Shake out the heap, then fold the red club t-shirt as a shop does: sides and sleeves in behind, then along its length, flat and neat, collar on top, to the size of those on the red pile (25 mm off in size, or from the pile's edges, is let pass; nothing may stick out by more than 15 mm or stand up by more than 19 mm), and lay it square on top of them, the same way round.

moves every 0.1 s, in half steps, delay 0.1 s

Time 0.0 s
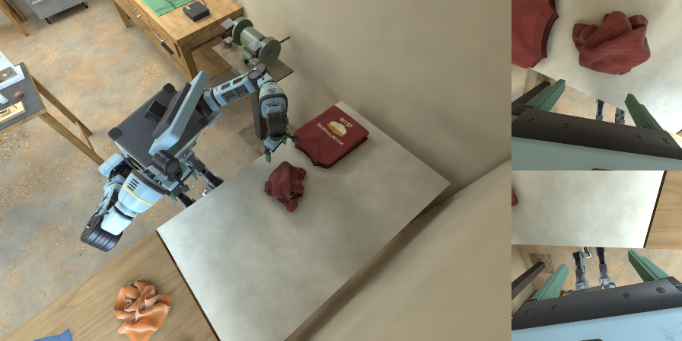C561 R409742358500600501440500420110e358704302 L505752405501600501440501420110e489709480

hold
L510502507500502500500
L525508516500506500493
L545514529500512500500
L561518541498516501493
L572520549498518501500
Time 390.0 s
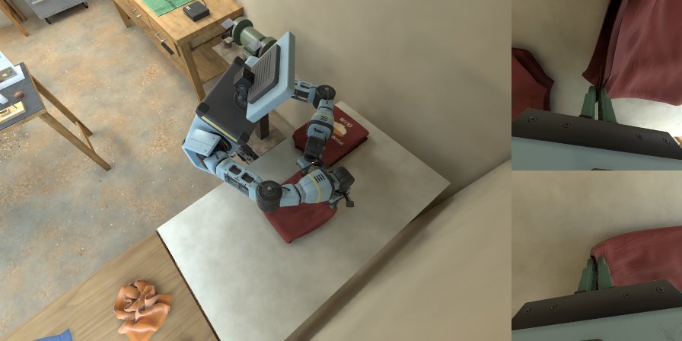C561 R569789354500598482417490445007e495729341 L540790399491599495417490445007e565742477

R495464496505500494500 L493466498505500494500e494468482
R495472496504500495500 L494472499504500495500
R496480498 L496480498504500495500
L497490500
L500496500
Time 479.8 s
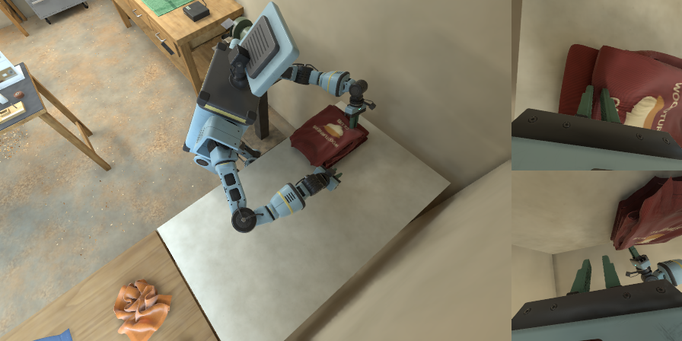C561 R577771388566553553437500577022e471745324 L612793467506593463419483444015e545752530

hold
L500500500500500500494
hold
hold
hold
L500502500500500500497
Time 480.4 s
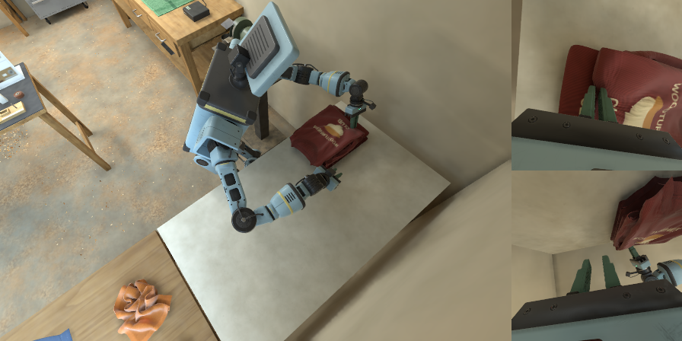C561 R577771388566553553437500577022e471745324 L612793467506593463419483444008e545752530

hold
L500502500500500500504
hold
L498500501500500500495
hold
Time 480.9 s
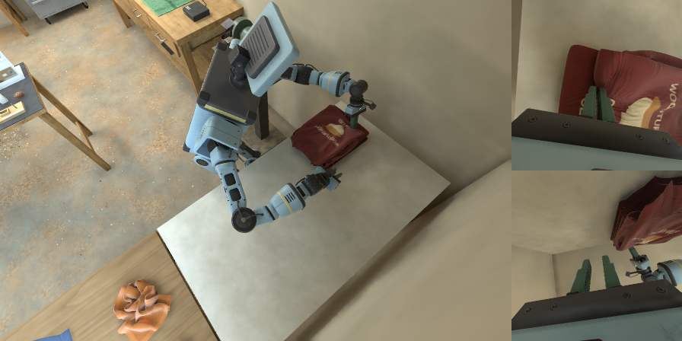C561 R577771388566553553437500577022e471745324 L611793467506593463419483444005e545752531

L500500500
hold
hold
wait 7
L501500502
L504496502
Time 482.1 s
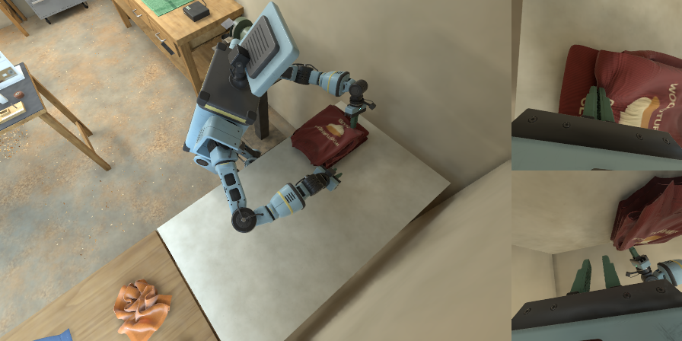C561 R577771388566553553437500577022e471745324 L611793467506593463419483444003e545752531

L505492504
L506492505500498500500
L509494508500496497500
L512494509
L512496509502496499500
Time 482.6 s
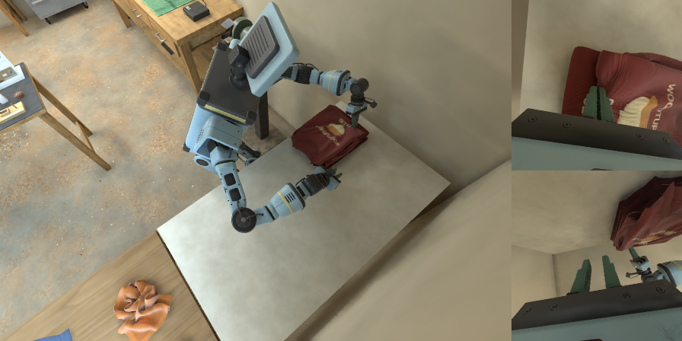C561 R577771388566553553437500577022e471745324 L613791469507593463420483443003e546751531

L512500509502496499500
L512502509500496497500
L513500510500496497500
L513500510502496499500
L513500510502496499500
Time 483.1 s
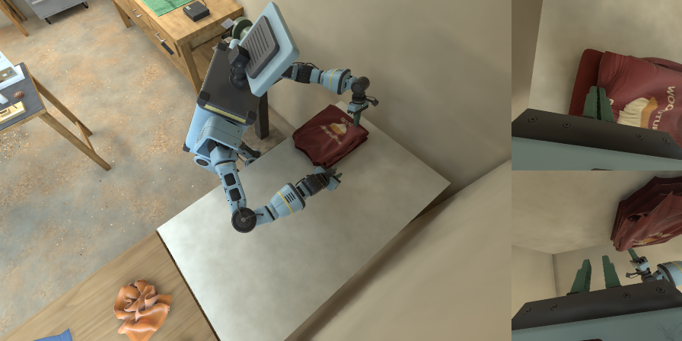C561 R577771388566553553437500577022e471745324 L616791471510593464421485440003e546750531

R500500500 L510500507
L506502505
hold
hold
hold
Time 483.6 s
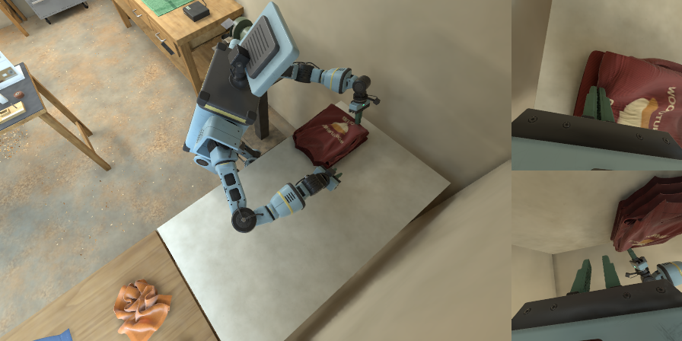C561 R577771388566553553437500577022e471745324 L618791473510593465422485439003e546749530

L501500502
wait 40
L504502502502498499500
L505504504502496496510
L505504504502498496509
L502504503502498499510
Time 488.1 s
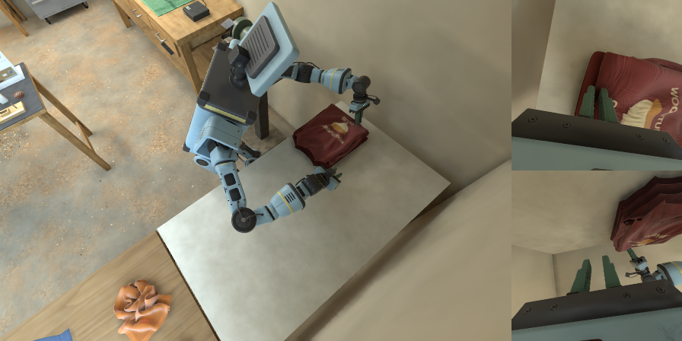C561 R577771388566553553437500577022e471745324 L619792473513593466423488438012e546750531

L504500502
L505500504502500499500
L508498507
L508500507
L506500505502500499500
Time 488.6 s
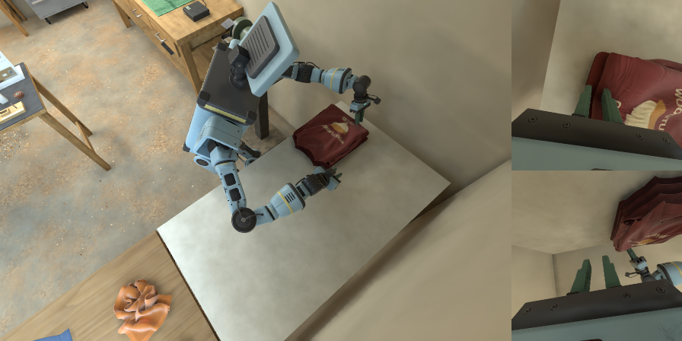C561 R577771388566553553437500577022e471745324 L621792475513593467423489437020e546749530

L506500505
L509498506502500496500
L510498507502500496500
L509496508502500496500
L508492507502500496500
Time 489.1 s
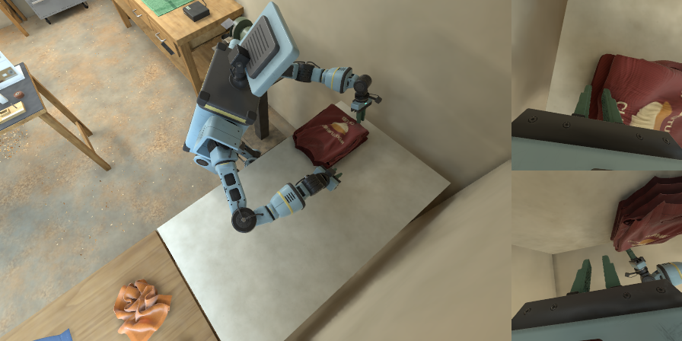C561 R577771388566553553437500577022e471745324 L623791477516594469423492437020e547748530

L508488507505500496500
L506482505505500496500
L502476503502500496500
L501472502502500496500
L500480500
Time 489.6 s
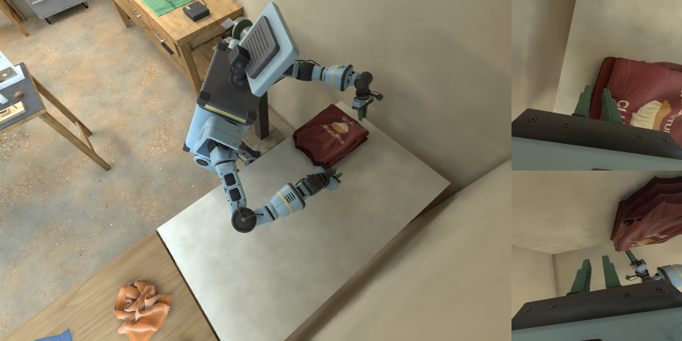C561 R577771388566553553437500577022e471745324 L624786477519594471422497437020e547746531

hold
hold
L493484498504500502504
L485466494505500504513
L478446487508500504500e508470497
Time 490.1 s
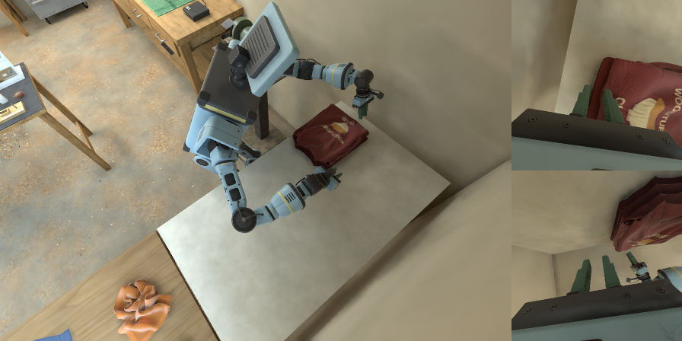C561 R577771388566553553437500577022e471745324 L623781477519595473422497437033e548743531

L470438483511500504509e511462494
L464430479514502505500
L462432479515500506509
L460432477517500510500
L458434474520500510509
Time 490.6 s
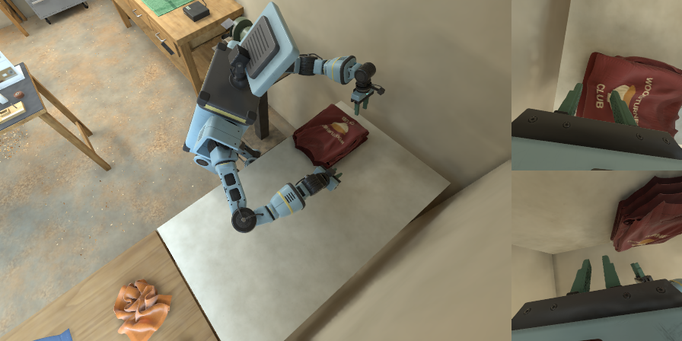C561 R577771388566553553437500577022e471745324 L613763472513598486422502437051e550733526

L458438471520500510500
L458438471520500510509e497444457
L455438471520500507500e497434460
L454440469520498507508e493432455
L455442467520498510500e484430449
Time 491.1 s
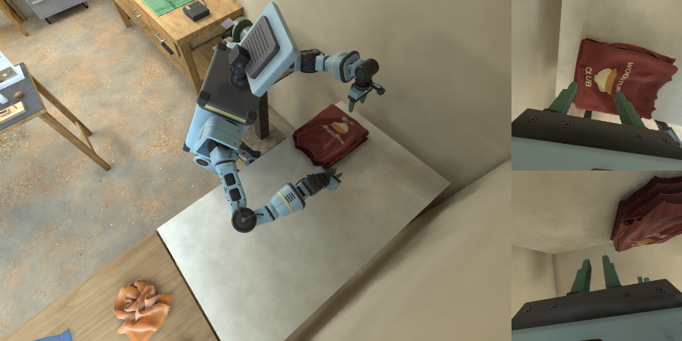C561 R577771388566553553437500577022e471745324 L600744463505600507423508437078e549717515

L453444465520500510508e481430442
Re499498498 L452444463519500508500e474426442
L452450463519500508505e464422439
L461460469515498506500e463438445
L473470478511498504500e468458454
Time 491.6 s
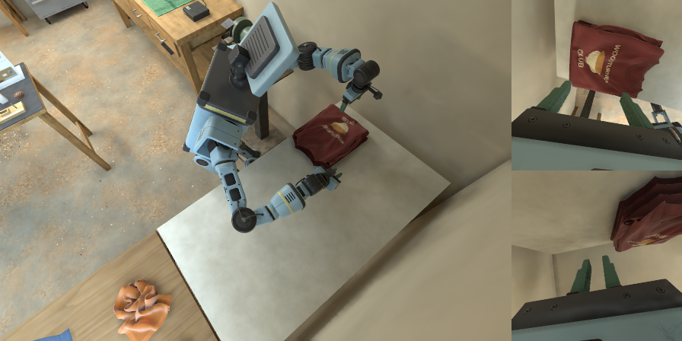C561 R577771388566553553437500577022e471745324 L589732454499597523422513438091e541698499

L487486490
hold
hold
L500502500
L498502501
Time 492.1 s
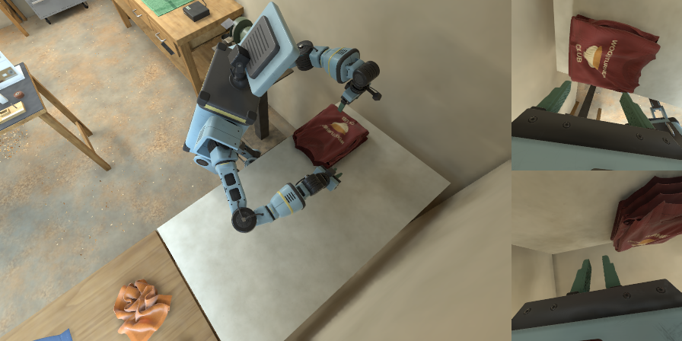C561 R577771388566553553437500577022e471745324 L587730453497597525422514438091e539695496

L496508511
L491516524500500503500e512490549
L486526541e513480570
L480534553498500504500e511476584
L476540558498498507500e508484587
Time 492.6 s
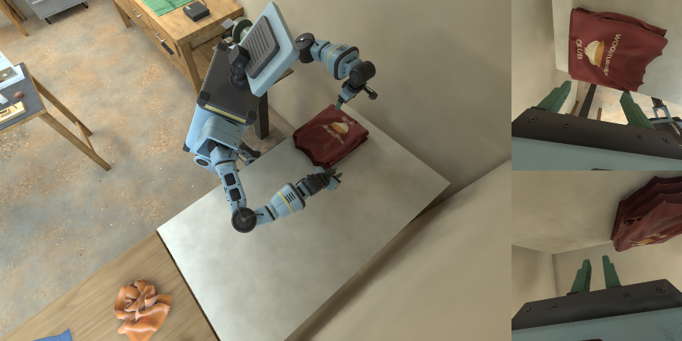C561 R577771388566553554437500577022e471745324 L584736461496597525422512439091e542692510

L478536557498498507500e508496577
L479536556499500506500e507506572
L481536554499500506500e506512568
L484530545e502508556
L489520531500498503500
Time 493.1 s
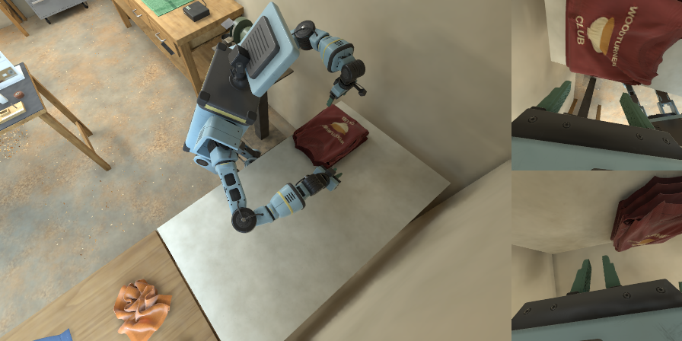C561 R577771388566553553437500577022e471745324 L579745477491597523422508438091e544693529

L492512516
hold
hold
hold
R500500507498502504500 L516506495496500498493
R502502513495502506500 L532514489492502493479
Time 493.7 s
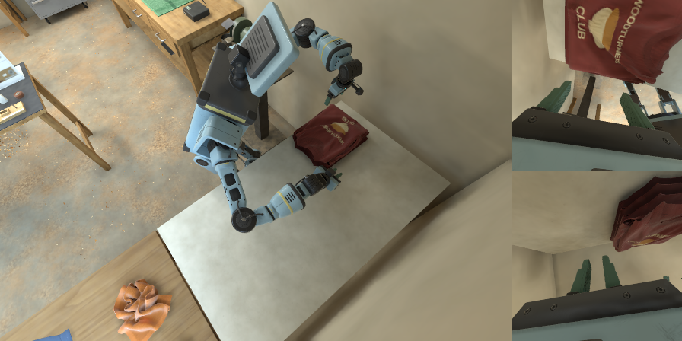C561 R577771389565554553437500578022e472745324 L579747477491597522422507437084e544694532

R503506520492500509500 L550524483487502490500
R503508528491500512503 L562530479483500488486
R504508532490500513500 L566536478482502486500
R506510531490500513500 L566538478482502483485e508526494
R506512531490502513500 L565540476482502483500e508526491
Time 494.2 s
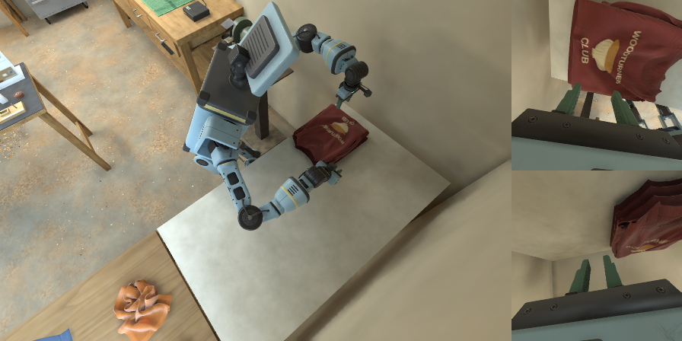C561 R578773395560564548437500578025e481746327 L593754472501600509422507438049e547701529

R506514531488502514500 L562540476481500484486e508530494
R506514531488500514500 L562542476480500483500e509532496
R506518531488500514503 L562548479480502483488e509538498
R509518531486500515500 L559546478481502484500e506540498
R507526532486500518500 L556550478481502484492e505538496
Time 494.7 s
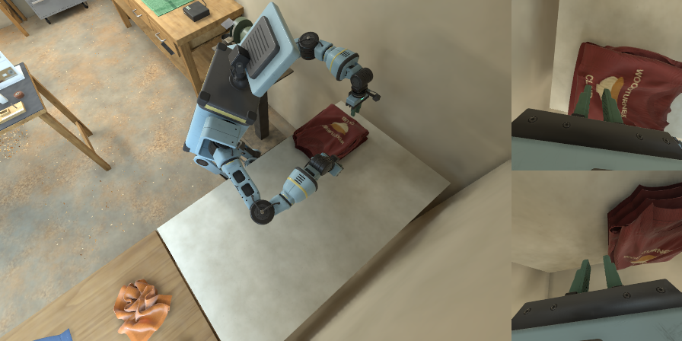C561 R580778405549577539437500578028e493746334 L611768465516598490422506437016e549710527

R509530531484500519500 L553552477479502486500
R507534530484500519500 L548552481479500486494
R508528524488500514500 L538544484483500488500
R505522516492500509503 L527532490488500491500
R502510509495500504500 L514516492
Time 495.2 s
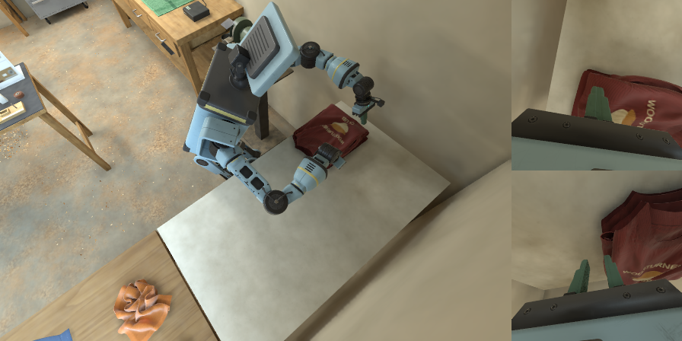C561 R581785412537588530437500578031e504746344 L623780461526593474422505437000e550720526

hold
hold
hold
hold
hold
hold
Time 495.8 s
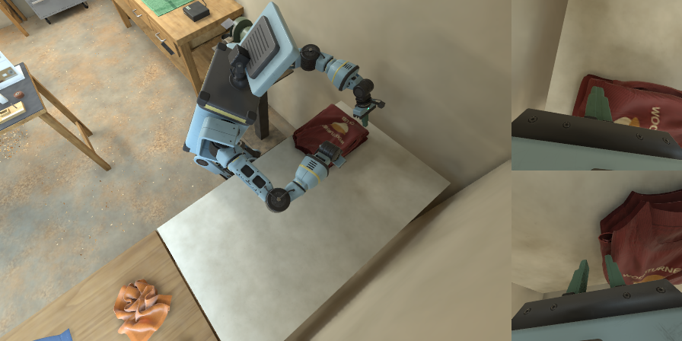C561 R581786412537588529437500578031e504746344 L623781460527593474422505437000e550721525

L500504500
L500508500
L502512499
L502512499
L502512499
L500512500
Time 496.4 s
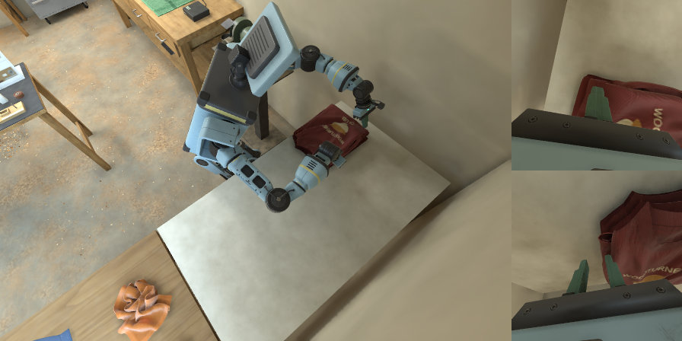C561 R581786412537588529437500578031e504746344 L623783460527593474422505437000e550723524

L500512500
L500512500
L502510499
L502510499500500497500
L502512499
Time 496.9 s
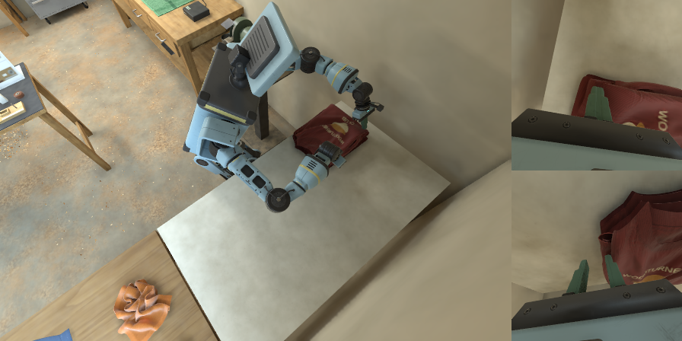C561 R581786412537588529437500578031e504746344 L624786460527593474422505437000e550724524

L500512500500500500500
L500510500
L502512499
L502512499
L502510499
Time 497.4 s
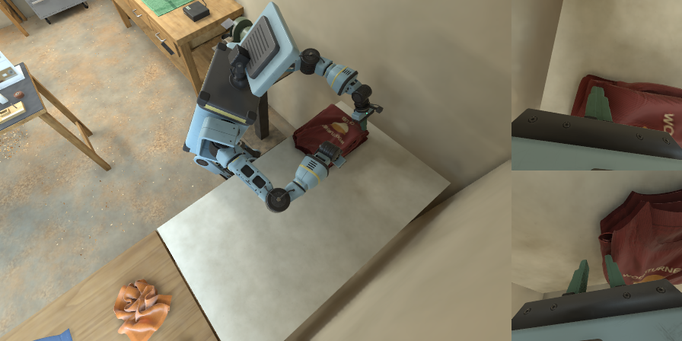C561 R581786412537588529437500578031e504746344 L624789460527593474422505437000e550726523

L500510500
L500512500
L503512500
L502510499
hold
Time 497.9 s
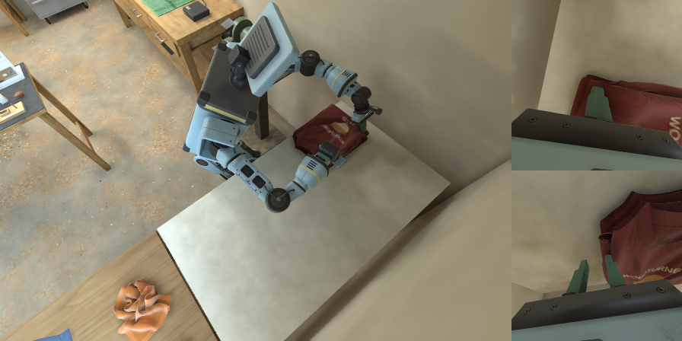C561 R581785412537588529437500578031e504746344 L624792460527593474422505437000e550728522

hold
hold
R502502499
R502508499
R500512500
R500512500
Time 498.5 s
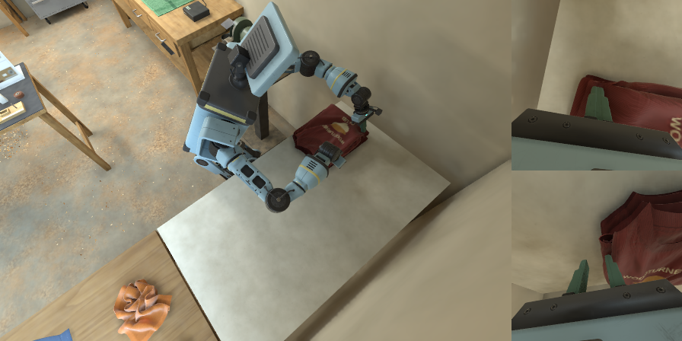C561 R581787412537588529437500578031e504747344 L624792460528593474422505437000e550728523

R500510500501500502500
R500512500
R500512500
R502512499
R502512499
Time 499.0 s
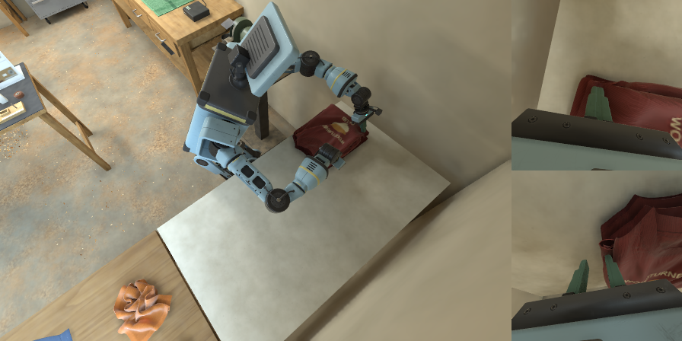C561 R581790412536588530437499578031e503748344 L624792460528593474422505437000e550728523

R501512502
R503510500
R502510499
R500512500
R499514498
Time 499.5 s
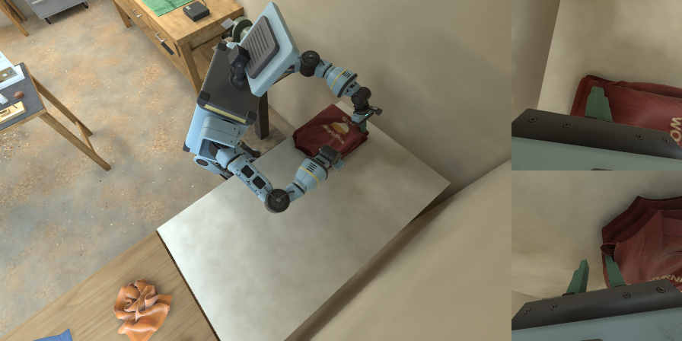C561 R582792413537588530437499578031e503749345 L624792460528593474422505437000e550728523

R500500500 L500500500
hold
hold
L500502500
hold
hold
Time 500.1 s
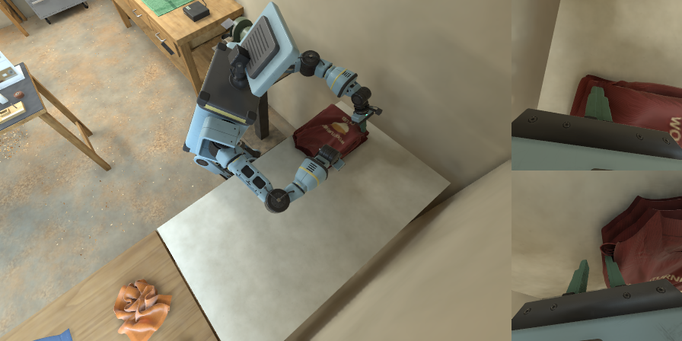C561 R582792413536588530437499578031e503749345 L624792460528593474422505437000e550728523

R500502497
R499504498
R499504498 L502504499
R496504495
R495504494 L500502500
R495504496
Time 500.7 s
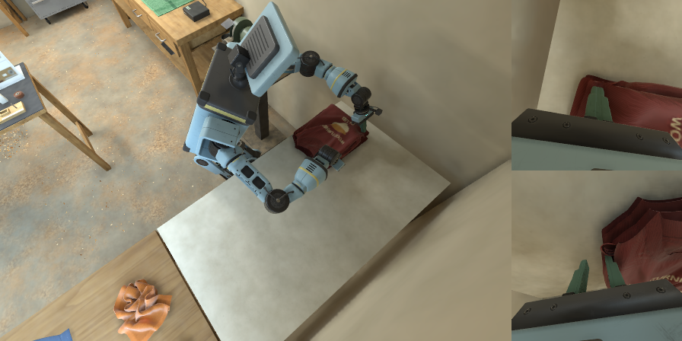C561 R581792412537588530437499578031e503749344 L624792460527593474422505437000e550728523

R495504496
R494504495
R494504495
R495504496
R495504496
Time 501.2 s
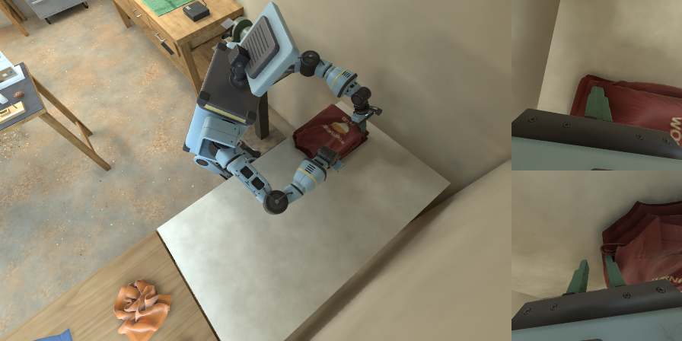C561 R580792411537588530437499578031e502749343 L624792460528593474422505437000e550728523

R494504495
R494504495
R495504494
hold
hold
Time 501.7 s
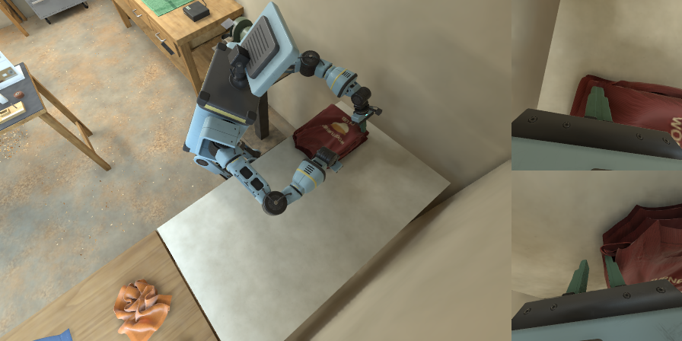C561 R579792410537588530437499578031e501749342 L624792460528593474422505437000e550728523

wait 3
L504502502
L505502504
L505502504
L505502504
L505502504
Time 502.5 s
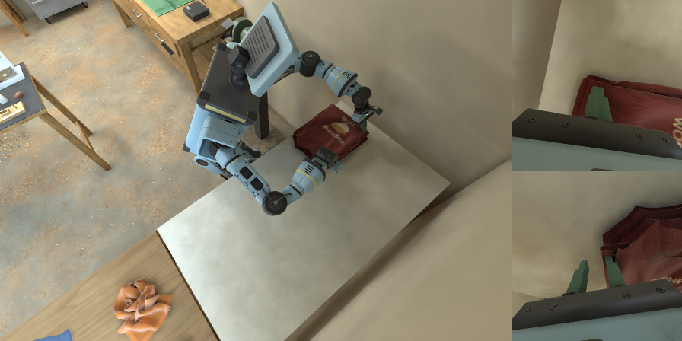C561 R579792410537588530437499578031e501749342 L625792460527593474422505437000e550728522

L505502504
L506502505
L506500505
L505500504
L504496502
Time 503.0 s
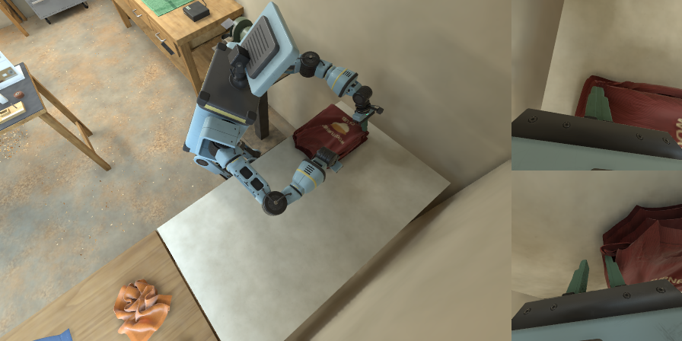C561 R579792410537588530437499578031e501749342 L626792461527593474422505437000e550729522

L504490502
L503486500
L502490499
L500496500
hold
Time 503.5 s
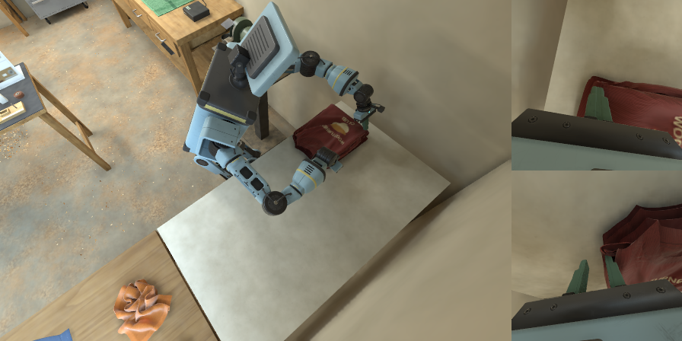C561 R579792410537588530437499578031e501749342 L626790462527593474422505437000e550728522

hold
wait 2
R499498498 L499490498
R496490498 L496478495501500502500
R496480498497500500500 L492466493502500503500
R497474500 L486460491502500503500
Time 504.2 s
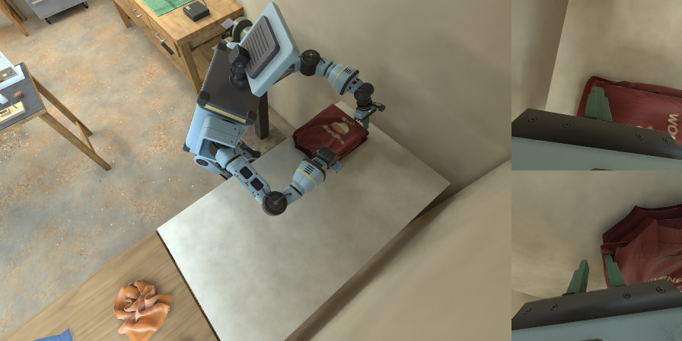C561 R578789410537588529437500578031e501748342 L625784461526593475422505437000e550725522

R495476504 L478464484505500504500
R492480506 L470472480506500505500
R490484510 L464480475506500505500
R488488511 L462488476506500505500e500478493
R488492514 L459492476506500505500
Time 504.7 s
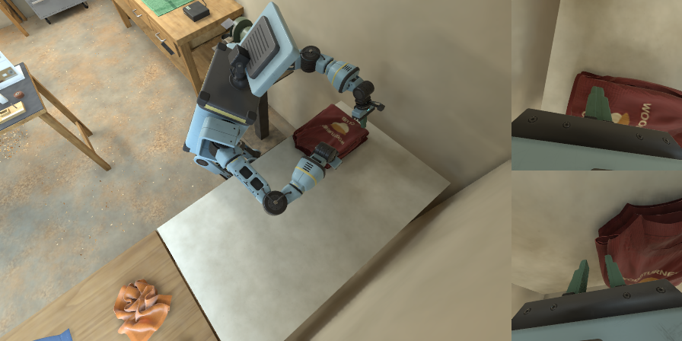C561 R576785412537588529437500578031e501746341 L617778456523595480422505437000e550719521

R486494515 L458494474505500504500
R488498514 L466498478504500505500
R492500509 L476500485
R496500505 L488500491
L496500498
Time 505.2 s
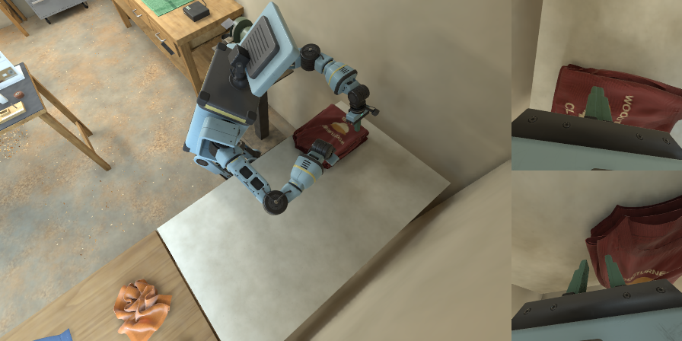C561 R574784415536588529437500578031e501746342 L610777451520596483422505437000e550717520

R500500500
hold
L500502500
L500506500
L502510499
L502512499
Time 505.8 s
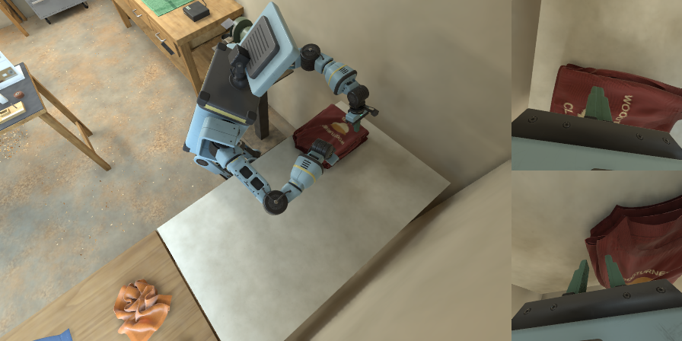C561 R574784415536588529437500578031e501746342 L610779451520596482422505437000e550718520

L502512499
L500512500
L500510500
L500510500
L502512499
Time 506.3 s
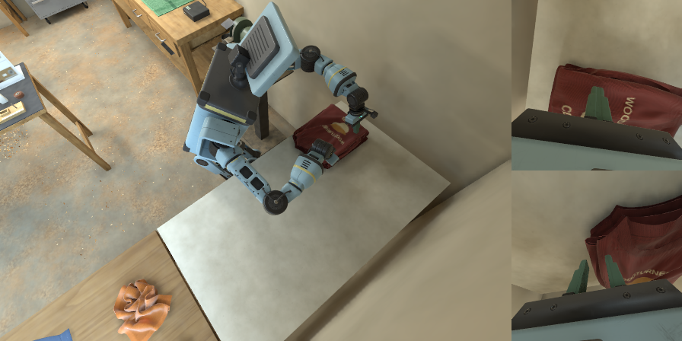C561 R574784414536588529437500578031e501746342 L610782451520596482422505437000e550719520

L502512499
L500512500
L500512500
L500512500
L500510500
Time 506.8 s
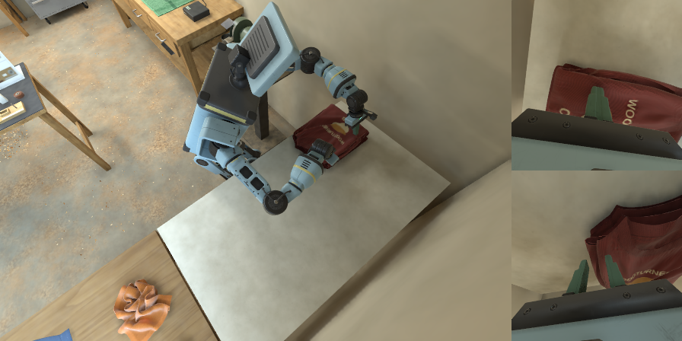C561 R574784414536588529437500578031e501746342 L610785450520596482422505437000e550721519

L502510499
L502512499
L500512500
L501512502503498500500
L501512502
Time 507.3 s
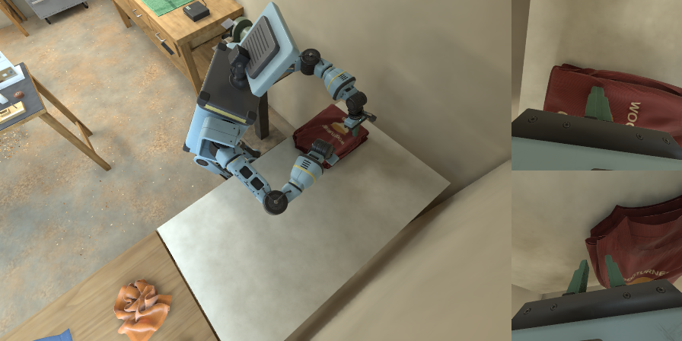C561 R574784415536588529437500578031e501746342 L610788450520597484423505437000e550723518

L500512497500500500500
L500512497
L500510500e500498497
L500510500
L502510499
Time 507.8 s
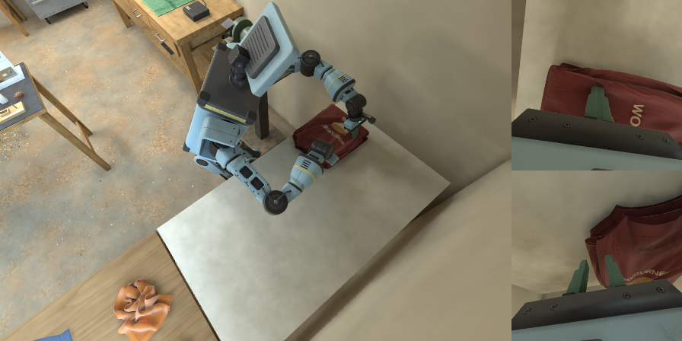C561 R574784415536588529437500578031e501746342 L610791450520596483422505437000e550724518

L502514499
L500510500
L500506500
L500500500
hold
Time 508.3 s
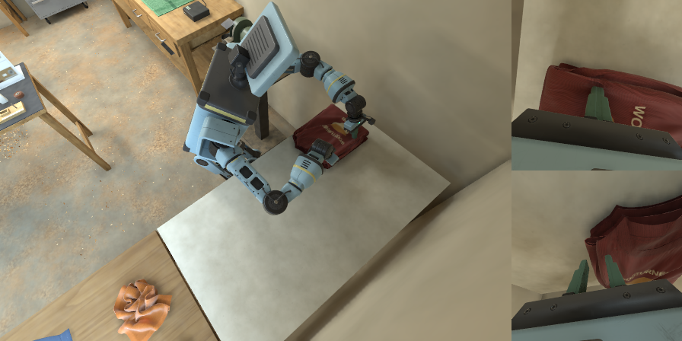C561 R574784415536588529437500578031e501746342 L610792450520596483422505437000e550725517

hold
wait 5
R500504500
R500508500
R500510500
R500510500
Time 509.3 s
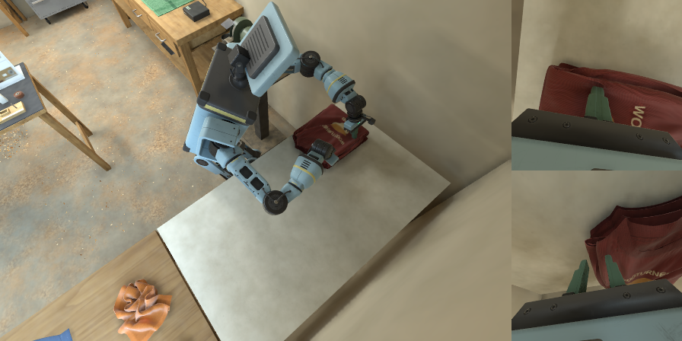C561 R574785414536588529437500578031e501747342 L610792450520596483422505437000e550725517

R500512500
R500512500
R502512499
R502512499
R500512500
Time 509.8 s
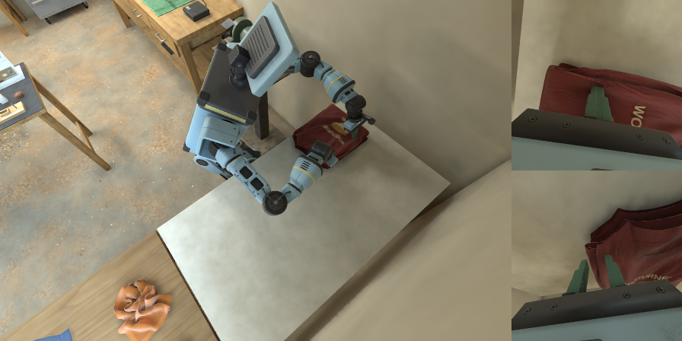C561 R574789414536588529437500578031e501748342 L610792450520596483422505437000e550725517

R500510500
R500510500
R500510500
R500510500
R500500500 L500500500
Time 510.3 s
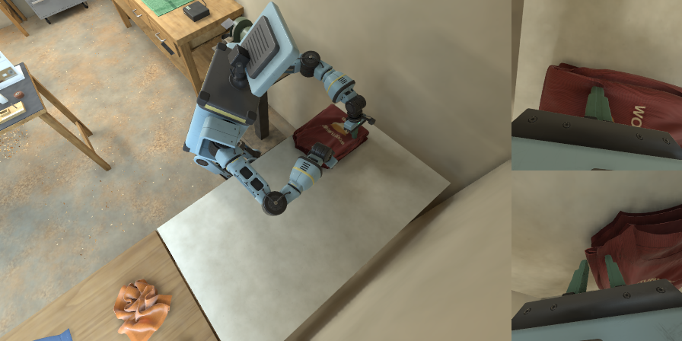C561 R574791414537588529437500578031e500750342 L610792450520596483422505437000e550725517

hold
hold
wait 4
R502502499
R502502496
R504500495
